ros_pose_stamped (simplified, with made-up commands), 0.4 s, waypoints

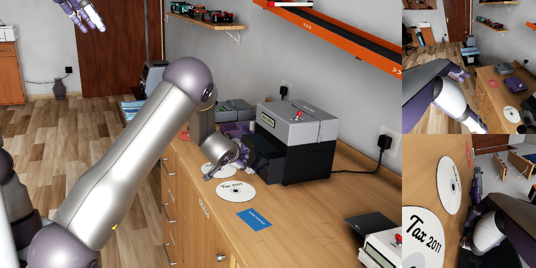R 671 -100 27, 68 -28 -67, 51 84 17, 4, tips 15 26 136, 23 62 138, 5 31 84, -11 27 74. L 292 95 473, 52 -23 -82, -40 -92 0, 106, tips 17 12 136, 28 -115 137, 6 -116 138, -18 -116 134. Camera -150 -702 559, 65 65 -39, 71 -70 1
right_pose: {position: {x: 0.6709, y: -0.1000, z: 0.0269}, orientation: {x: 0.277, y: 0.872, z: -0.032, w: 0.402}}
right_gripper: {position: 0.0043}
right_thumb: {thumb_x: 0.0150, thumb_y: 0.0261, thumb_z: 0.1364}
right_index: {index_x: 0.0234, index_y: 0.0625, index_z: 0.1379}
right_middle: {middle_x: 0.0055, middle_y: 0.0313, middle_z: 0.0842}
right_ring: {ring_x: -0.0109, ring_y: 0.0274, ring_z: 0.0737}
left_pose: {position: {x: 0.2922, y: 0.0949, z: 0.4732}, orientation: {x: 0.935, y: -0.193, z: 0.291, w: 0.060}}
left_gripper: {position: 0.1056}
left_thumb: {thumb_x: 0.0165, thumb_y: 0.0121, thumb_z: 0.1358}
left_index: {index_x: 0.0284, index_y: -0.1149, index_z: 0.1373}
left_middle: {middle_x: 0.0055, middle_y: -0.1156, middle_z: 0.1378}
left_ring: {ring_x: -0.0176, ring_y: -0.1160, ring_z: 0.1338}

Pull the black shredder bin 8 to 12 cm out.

right_pose: {position: {x: 0.6307, y: -0.0804, z: 0.0268}, orientation: {x: 0.274, y: 0.874, z: -0.033, w: 0.400}}
right_gripper: {position: 0.0000}
right_thumb: {thumb_x: 0.0215, thumb_y: 0.0640, thumb_z: 0.1220}
right_index: {index_x: 0.0204, index_y: 0.0263, index_z: 0.1151}
right_middle: {middle_x: 0.0055, middle_y: 0.0314, middle_z: 0.0800}
right_ring: {ring_x: -0.0109, ring_y: 0.0277, ring_z: 0.0705}
left_pose: {position: {x: 0.2919, y: 0.0949, z: 0.4734}, orientation: {x: 0.935, y: -0.193, z: 0.292, w: 0.060}}
